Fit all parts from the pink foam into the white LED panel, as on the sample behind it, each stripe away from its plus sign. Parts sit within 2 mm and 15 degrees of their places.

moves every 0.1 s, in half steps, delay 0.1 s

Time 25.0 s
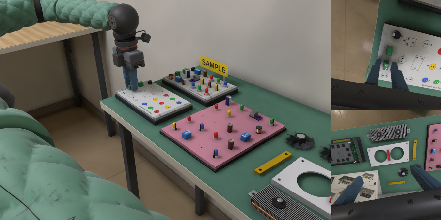C530 R574555357500600500432500573110e522553255 L464611482500600500560500420018e369559565

L497466499
L503466496
L511476490500500500512
L525484479e547488487
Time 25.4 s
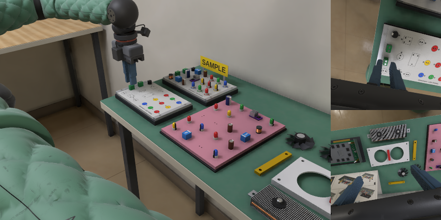C530 R574555357500600500432500573110e522553255 L464605482500600500560500420018e370557565

L542490467
L563490450
L579490438
L592492427
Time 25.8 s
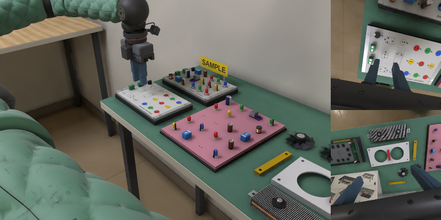C530 R574555357500600500432500574110e522553255 L474603474500600500560500420030e383555561

L598494422e626494438
L602494421
L602494421
L602498421
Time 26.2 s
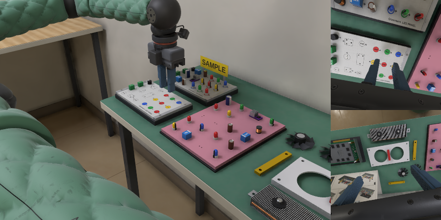C530 R574555357500600500432500573110e522553256 L496602458499600500560500420030e408553549

L600500421e606502416
L600502421e600500412
L602504421e597504405
L601506423e589506402
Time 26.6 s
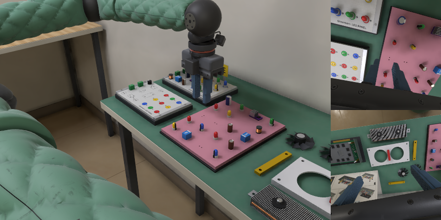C530 R574555357500600500432500573110e522553256 L519602440499600500560500420030e432553531

L600508421
L587508432
L573506443
L553502462
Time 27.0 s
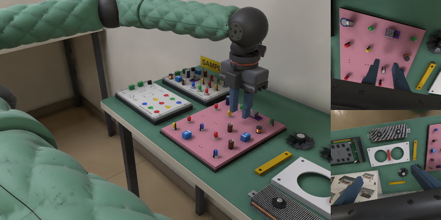C530 R574555357500600500432500573110e522553256 L541605423499600500560500420030e449554510

L531502476
L514500491
hold
hold
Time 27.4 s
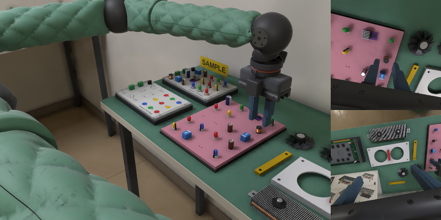C530 R574555357500600500432500573110e523553256 L549606417500600500560500420030e455554501

hold
L498510501
L498524501e507514488
L498524501
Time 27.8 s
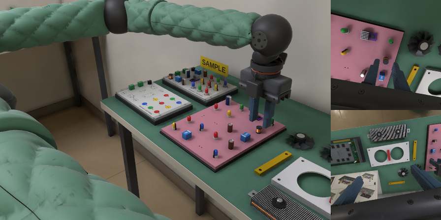C530 R574555357500600500432500573110e522553256 L549608417500600500560500420030e455555501

L497518499
L496512500
L498504501500500500470
L498500501
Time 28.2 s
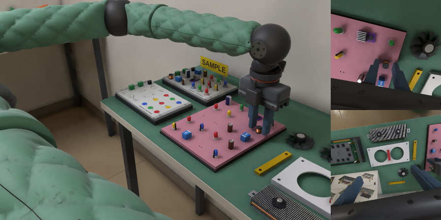C530 R574555357500600500432500573110e522552256 L549612417500600500560500420030e454557501

hold
hold
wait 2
L498494501
L497480499
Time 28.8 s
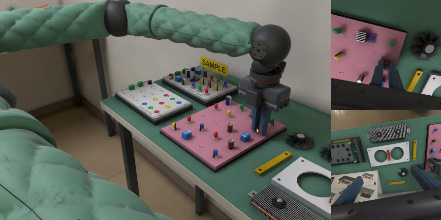C530 R574555357500600500432500573110e522552256 L549612417500600500560500420012e454557501

L496466500
L496460500
L497464499
L497470499
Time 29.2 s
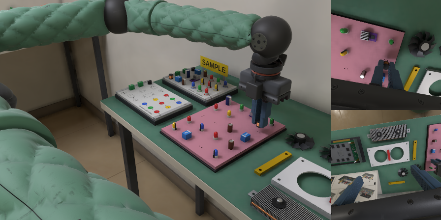C530 R574555357500600500432500573110e522552256 L549606417500600500560500420012e455554501

L498480501
L498488501
hold
hold
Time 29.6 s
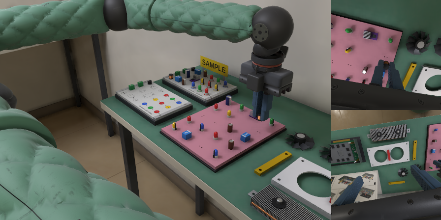C530 R574555357500600500432500573110e522552256 L549603417500600500560500420012e455553501

hold
L491494504
L483490510
L467488520e487496519
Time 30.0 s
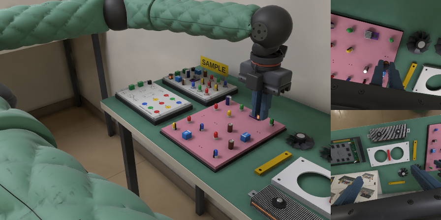C530 R574555357500600500432500573110e522552256 L548602417500600500560500420012e454553502

L450490530
L428490545
L409490556
L396492565e435502582
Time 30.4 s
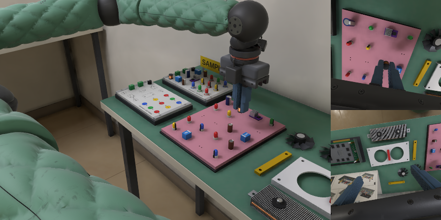C530 R574555357500600500432500573110e523554256 L536601425501600500560500420012e447552512

L388492571e424502587
L384492573
L385496570
L388498571
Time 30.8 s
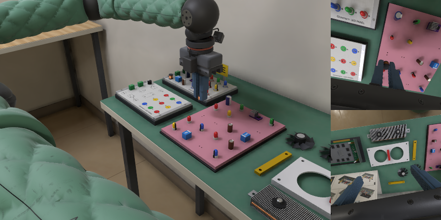C530 R574555357500600500432500573110e522552255 L512599441501600500560499420012e430552533

L388498571e407506571
L384498573e398504571
L388500571e395506563
L388502571
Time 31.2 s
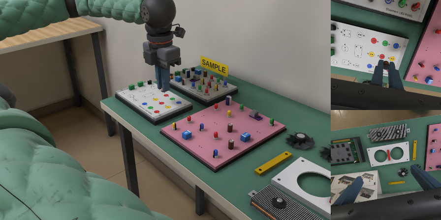C530 R574555357500600500432500573110e522553255 L487600457501600500560499420012e407553550

L388502571
L398504564
L413504555
L438502538
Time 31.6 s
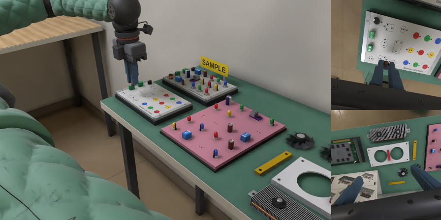C530 R574555357500600500432500573110e522553255 L465601471501600500560499420012e381554562

L460500523e460496510
L479500512e480494505
Le496500502
Re506504508
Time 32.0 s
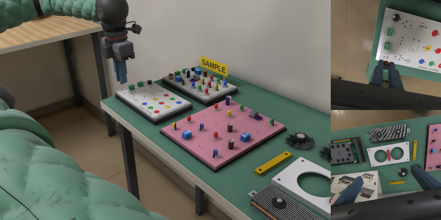C530 R574555357500600500432500573110e522553255 L458601476500600500560500420012e369554565

hold
hold
hold
hold
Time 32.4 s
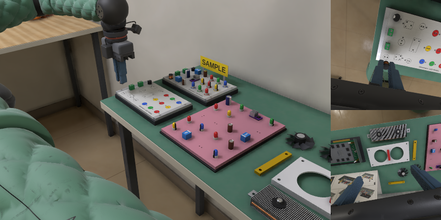C530 R574555357500600500432500573110e522553255 L458602476500600500560500420012e369554565

L500512500502502499500
L500526500
L498528501
L498524501
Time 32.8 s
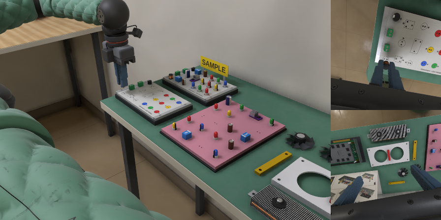C530 R574555357500600500432500573110e522553255 L458605476500600500559500420012e369555565

L496518502
L498512501
L497510499
L497510499
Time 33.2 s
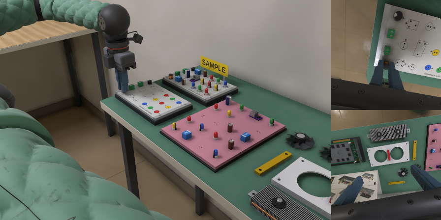C530 R574555357500600500432500573110e522553255 L458609476500600500559500420012e369558565

hold
L498502501
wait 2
L498500501500498500514
L498500501500498500509
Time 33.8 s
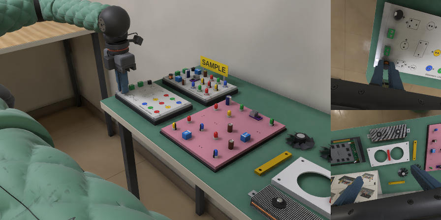C530 R574555357500600500432500573110e522553255 L458610476500600500560500420012e369559565

L497498499
L497492499
L497476499
L497466499
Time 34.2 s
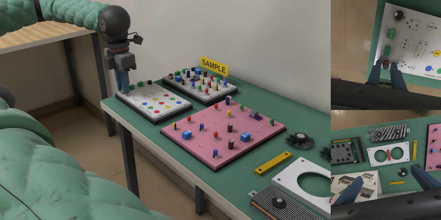C530 R574555357500600500432500573110e522553255 L458609476500600500560500420021e369559565

L503468496
L511476490500500500510
L525484477
L539490466
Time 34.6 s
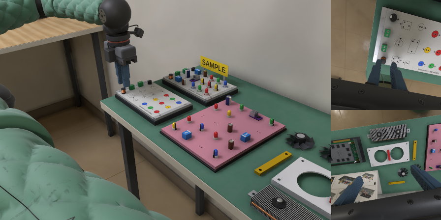C530 R574555357500600500432500573110e522553255 L460604474500600500560500420021e371556564

L558492450
L575492435
L590492424
L594492422e622496440
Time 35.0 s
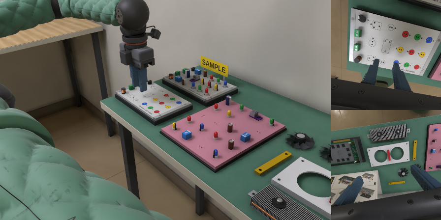C530 R574555357500600500432500573110e522553255 L475602462499600500560501420031e390555558

L595494420e618492435
L593496420
L598496418
L598498418
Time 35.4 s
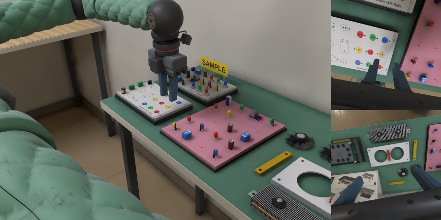C530 R574555357500600500432500573110e522554256 L497602444499600500560501420031e415554544

L596502419
L596504419e592502410
L595506421e588498405
L594506422
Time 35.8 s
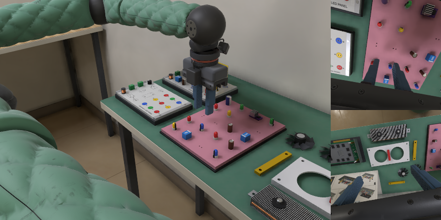C530 R574555357500600500432500573110e522553256 L519603426499600500560501420031e436554526

L584508429
L570506442
L550504461
L531500476
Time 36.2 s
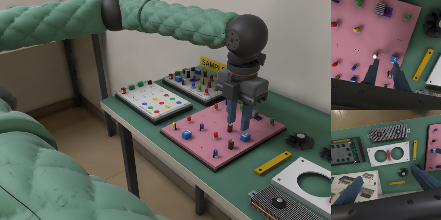C530 R574555357500600500432500573110e523553256 L536605411499600500560501420031e451554507

L513498490
hold
hold
hold
hold
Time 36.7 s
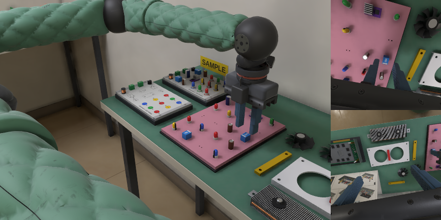C530 R574555357500600500432500573110e523554256 L539606409500600500560500420031e454555502

L496512502
L496526502
L498526501
L498518501e505510491
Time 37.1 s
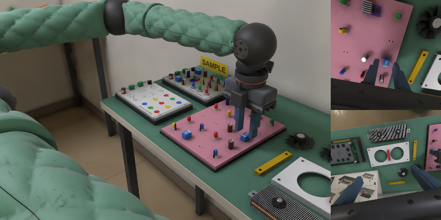C530 R574555357500600500432500573110e523553256 L539610409500600500560500420031e454557503

L498510501
L498504501499500498469
hold
hold
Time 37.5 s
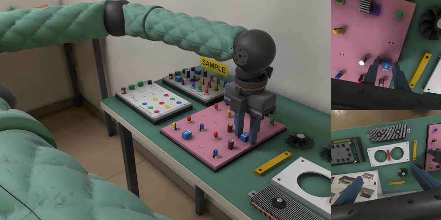C530 R574555357500600500432500573110e522553256 L539612409500600500560500420021e454558503

hold
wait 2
L496494500
L496480500
L496466502
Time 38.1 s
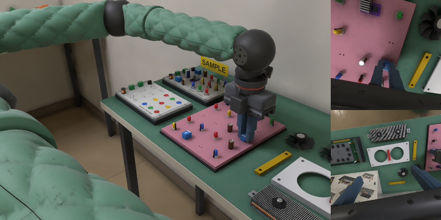C530 R574555357500600500432500573110e522553256 L539612409500600500560500420014e453558503

L494454505500498500500
L486452513500492500500
L475462527500482500500
L463476542500474500500
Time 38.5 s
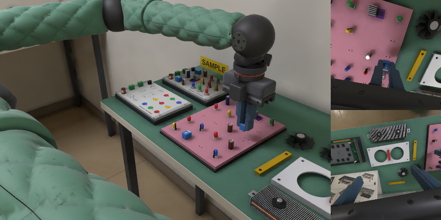C530 R574555357500600500432500573110e522553256 L538604411501600500562500422014e453554505

L447486565500462500500e460496556
L433488583501450502500
L424490596501442502500
L419492599500440500500
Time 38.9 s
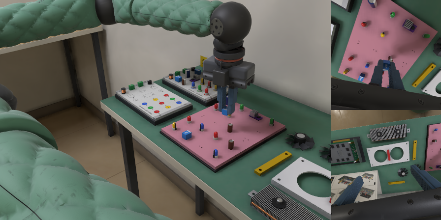C530 R574555357500600500432500573110e523553256 L528600425501600500582500443014e443552519

L416494602498438501500e416508584
L415496605499436503500e410504581
L414498607501434502500e405508579
L416502602501436502500e403508571
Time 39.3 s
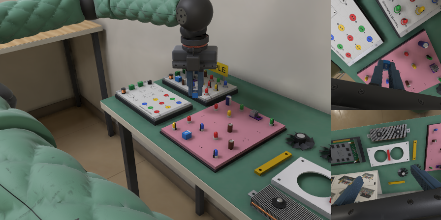C530 R574555357500600500432500573110e522553255 L510599447501600500599499487014e422552539

L415502605499436503500e395506568
L418504601498438501500e394506561
L428504590500444500500e405510547
L438504578501452502500e420508536
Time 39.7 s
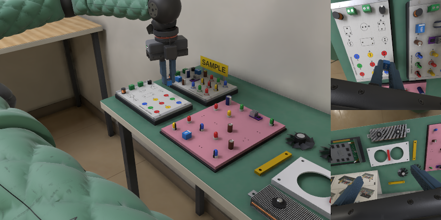C530 R574555357500600500432500573110e522553255 L492600470500600500594500534014e398553554

L455502555501466502500e445506524
L472500533500480500500
L485498516500490500500
hold
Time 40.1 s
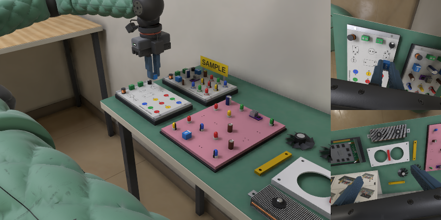C530 R574555357500600500432500573110e522554255 L482601483500600500581500559014e383554561

hold
hold
L498512501
L497528504
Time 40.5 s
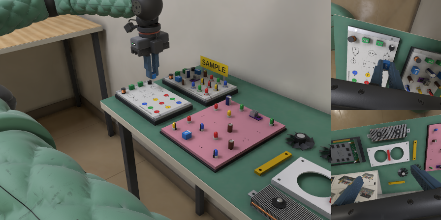C530 R574555357500600500432500573110e522554256 L481602483500600500580500560014e382554561

L497530504
L498522501
L497518499
L497514499
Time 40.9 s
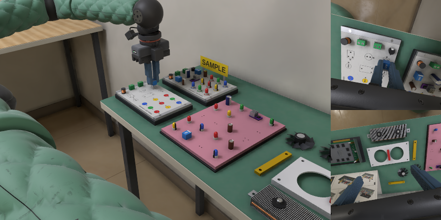C530 R574555357500600500432500573110e522554256 L481608484500600500580500560014e382557561

L497510499
L497508499
L498504501
hold
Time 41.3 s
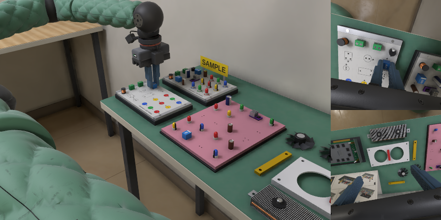C530 R574555357500600500432500573110e522554256 L481610484500600500580500560014e382559561

hold
L498502501500500500514
L498500501500500500509
hold
L497494499
